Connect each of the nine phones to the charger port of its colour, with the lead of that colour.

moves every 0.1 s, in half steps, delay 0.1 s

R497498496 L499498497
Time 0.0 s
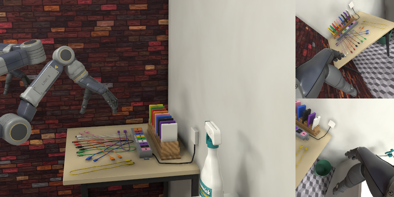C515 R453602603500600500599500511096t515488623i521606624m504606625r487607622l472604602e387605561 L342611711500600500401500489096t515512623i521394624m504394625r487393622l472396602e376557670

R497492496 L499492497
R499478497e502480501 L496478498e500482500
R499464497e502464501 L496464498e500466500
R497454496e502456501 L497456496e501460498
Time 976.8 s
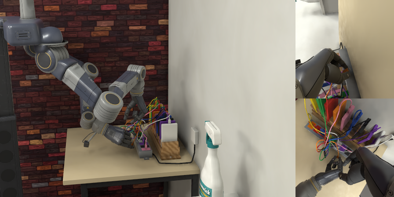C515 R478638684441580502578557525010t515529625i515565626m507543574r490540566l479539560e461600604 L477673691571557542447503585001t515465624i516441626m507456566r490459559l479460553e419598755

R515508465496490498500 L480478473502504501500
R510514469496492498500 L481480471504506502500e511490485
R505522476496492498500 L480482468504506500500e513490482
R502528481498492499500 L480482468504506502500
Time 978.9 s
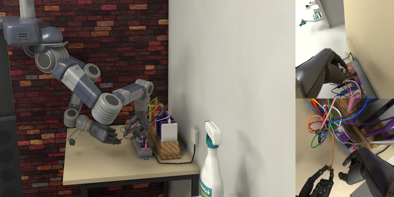C515 R477654675434572479563569535010t515529625i515565626m507543574r490540566l479539560e460601604 L463661677581542542455496589001t515465624i516442625m507456566r490459560l479460553e423598746

R481508511491490514500e521490530
R482506509492490512500
R487506509493490510500
R491502505495494506500 L497498501
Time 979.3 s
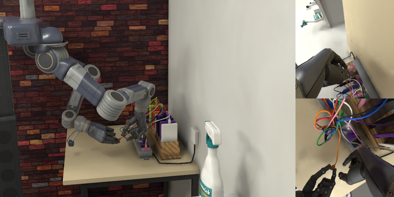C515 R473656676429563469554577535010t515529625i515565626m507543574r490540566l479539560e464599610 L462661677581539543455496589001t515465624i516442625m507456566r490459560l479460553e423599744

hold
R497498501
Lt501495498i500504499m500500501
hold
hold
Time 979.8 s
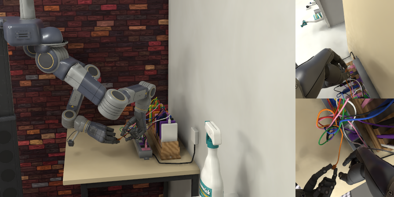C515 R473656677428561467551579535010t515529625i515565626m507543574r490540566l479539560e465599612 L462661677581539543455496589001t515465624i516442625m507456566r490459560l479460553e423599744

R497500501499500502500
R495504506488496506500
R494510513479490512500
R495512515473488514500
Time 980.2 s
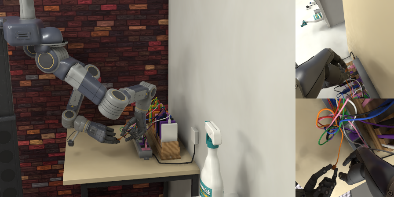C515 R472656677427559464549581533010t515529625i515565626m507543574r490540566l479539560e466599615 L462661677581539543455496589001t516465624i516441625m507456567r490459560l479460553e423599744

R490510515473488514500
R481508513483492507500
R471508510
R474506508
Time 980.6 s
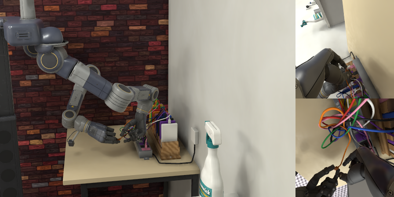C515 R471658680426544449539589521010t515529625i515565626m507543574r490540566l479539560e470597628 L462661677581539543455496589001t516465624i516441625m507456567r490459560l479460553e423599744

R484504506
R492502503
hold
hold
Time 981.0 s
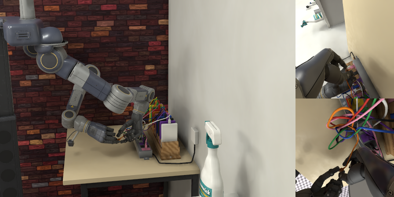C515 R467660681426545449539589522010t515529625i515565626m507543574r490540566l479539560e469598629 L462661677581539543455496589001t516465624i516441625m507456567r490459560l479460553e423599744

hold
R495498502496494503500t500506500i501495500
R494500504493486505500i501494500 Lt500496499i501505498
Rt500506500i501494500
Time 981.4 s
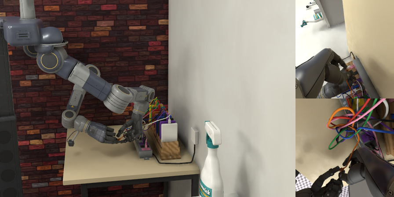C515 R467660681427544448538590521009t515530625i515564626m507543574r490540566l479539560e469598630 L462661677581539543455496589001t516465624i516441625m507456567r490459560l479460553e423599744

Rt500506500i500494500
Rt500505500i500494500
R498498499t500505500i501494500
Rt500503499i501496499
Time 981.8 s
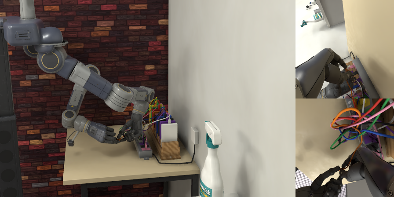C515 R467660681428541444536591521000t515537625i516557626m507543574r490540566l479539560e469598632 L462661677581539543455496589001t516465624i516442625m507456567r490459560l479460553e423599744

Rt500506498i501494498r500500499l500500499
Rt500510496i501490496m500500497r500500497l500500497
Rt501513495i502487495l501500497
Rt501512496m500500497r500500497 Lt500497499i501503499
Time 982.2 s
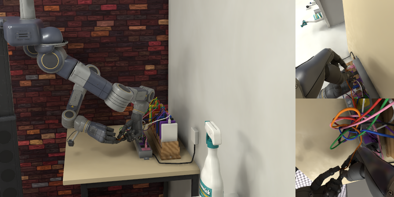C515 R467660681428541444536591521000t515538625i516555626m507543574r490540565l479539559e469598632 L462661677581539543455496589001t516465624i516442625m507456567r490459560l479460553e423599744

Rm500500497r500500497l501501497 Lt500499500i500501500
Rm500500497r500500497 Lt500501500i500499500
Rm500500497r500500497 Lt500502500i499498500
Rt502512496m500500497r500500497l500500498 Lt500503500i499497500
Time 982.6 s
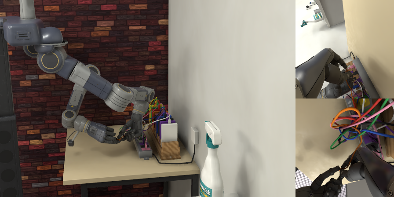C515 R467660681428541444536591521000t515538624i516555626m507543569r490540561l479540555e469598632 L462661677581539543455496589003t515466624i516441625m507456567r490459560l479460553e423599744

Lt500503500i499497500
Rm500500497r500501497l500500498 Lt500504500i500497500m500500502r500500502l500500502
Li500497500m500501503l500501504
Lm499500505r499500503
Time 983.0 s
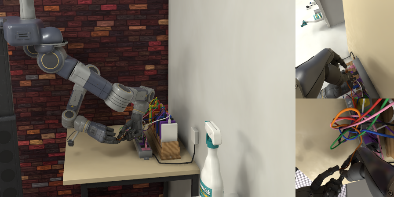C515 R467660681428541444536591521000t515538624i516555626m507543566r491540558l479540553e469598632 L462661677581539543455496589008t515469624i515438625m507456568r490459560l479460554e423599744

Rm500501498r499501499l500501499 Lm499500505l500501504
Lm500500502r500500502l500500502
L493498497i500499500m500500502r500500502
Rm500501499r500502499l500501499 L487496494r500500502l501500501
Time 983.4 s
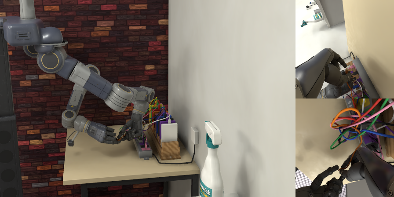C515 R467660681428541444536591521000t515538624i516555626m507544564r490541557l478541552e469598632 L462661677581539543455496589010t515471624i516435625m506457573r490459563l478461558e423599744

L476494486
R496498498500498500500 L469494481r500501501
R496498489501490498500 L466496484r500501501
R494496480504484497500 L469496492
